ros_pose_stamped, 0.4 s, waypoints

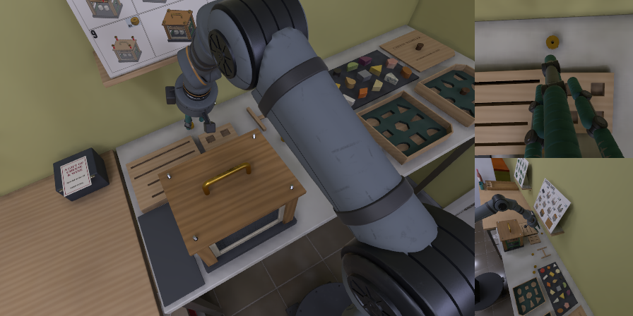R 751 193 110, 46 10 -88, 60 -76 23, 40. Base. Camera 191 273 670, 53 -19 -82, -46 -89 -9
pose: {position: {x: 0.7514, y: 0.1929, z: 0.1099}, orientation: {x: 0.908, y: 0.343, z: 0.238, w: 0.037}}
gripper: {position: 0.0398}
base: {forward: 0.0000, left: 0.0000, turn_left: 0.000}

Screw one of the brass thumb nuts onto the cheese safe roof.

pose: {position: {x: 0.8041, y: 0.1967, z: 0.0576}, orientation: {x: 0.888, y: 0.352, z: 0.295, w: 0.039}}
